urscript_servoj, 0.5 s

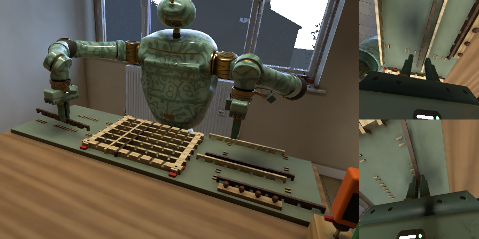R joints 109 47 -95 93 -121 105 -72, 572 -265 850, 0 0 -100, 99 -10 0, 7. L joints 87 69 -58 112 140 -135 1, 479 365 905, 0 0 -100, 100 0 0, 30. Torso joints 186. Base. Camera 1196 416 1231, -87 -30 -39, -36 93 8
servoj([1.9018, 0.8263, -1.6579, 1.6277, -2.1176, 1.8408, -1.2499]) # right
rq_move(239) # right
servoj([1.5204, 1.2062, -1.0054, 1.9552, 2.4352, -2.3521, 0.0207]) # left
rq_move(185) # left
set_torso([0.186])
set_base([0.000, 0.000, 0.0000])

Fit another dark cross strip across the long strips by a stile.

servoj([1.8664, 0.7533, -1.5959, 1.6962, -2.1652, 1.8932, -0.7751]) # right
rq_move(255) # right
set_base([0.000, 0.000, 0.0002])
